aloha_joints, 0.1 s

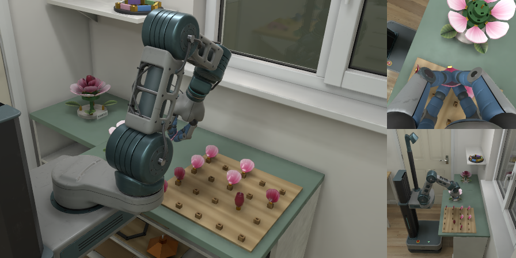R joints 74 -76 16 113 -35 48 51, 427 -6 186, -6 38 -92, 92 -34 -20, 3, tips 0 -9 157, 10 0 158, 0 13 157, -14 0 157. Torso joints 578. Base. Camera -416 -664 771, 73 51 -47, 59 -81 4
[1.299, -1.329, 0.278, 1.980, -0.615, 0.838, 0.894, 0.02, 0.000, -0.009, 0.157, 0.010, 0.000, 0.158, 0.000, 0.013, 0.157, -0.014, 0.000, 0.157, 0.578, 0.000, 0.000, 0.000]

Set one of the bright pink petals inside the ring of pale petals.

[1.292, -1.414, 0.168, 2.101, -0.534, 0.691, 1.175, 0.00, 0.000, 0.012, 0.143, -0.023, -0.001, 0.133, 0.000, -0.016, 0.138, 0.017, 0.000, 0.136, 0.578, 0.000, 0.000, 0.000]
